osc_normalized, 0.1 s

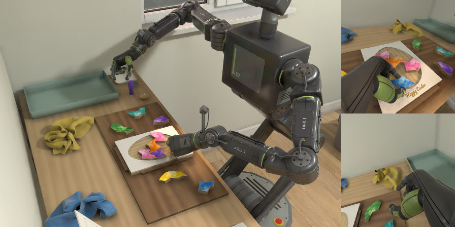R 440 -395 169, 44 65 -61, 83 -56 0, 23, tips 15 20 124, 15 74 126, 6 43 74, -10 40 66, -21 39 60. L 403 -25 42, -23 -62 -75, -93 36 -1, 11, tips 15 -29 124, 15 -65 125, 7 -45 62, -11 -43 56, -22 -42 51. Base. Camera 1010 867 953, -45 -68 -58, -84 55 0

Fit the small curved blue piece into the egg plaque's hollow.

[0.000, 0.000, 0.000, 0.000, 0.000, 0.000, 0.51, 0.000, 0.000, 0.000, 0.000, 0.000, 0.000, 0.000, 0.000, 0.000, 0.000, 0.000, 0.000, 0.000, 0.000, 0.000, 0.000, 0.000, 0.000, 0.000, 0.000, 0.000, 0.79, -0.001, 0.026, 0.006, -0.007, -0.032, 0.006, 0.000, 0.000, 0.000, 0.000, 0.000, 0.000, 0.000, 0.000, 0.000, 0.000, 0.000, 0.000]
